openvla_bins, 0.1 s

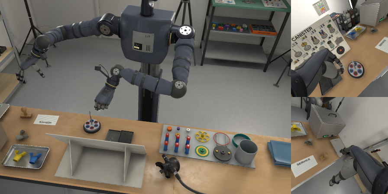R -624 -102 1419, -3 75 66, -91 26 -34, 96, tips 15 -12 123, 21 106 124, 4 106 125, -13 107 122, -28 104 102. L -246 55 1360, -26 65 71, 40 -60 69, 1, tips 15 -36 124, 16 -58 125, 7 -45 62, -10 -42 56, -22 -42 51. Base. Camera 1112, 3 -75 -66

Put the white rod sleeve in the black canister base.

128 128 128 128 128 128 255 128 128 128 128 128 128 128 128 128 128 128 128 128 128 128 117 125 127 128 131 130 0 128 128 128 128 128 128 128 128 128 128 128 128 128 128 128 128 128 128
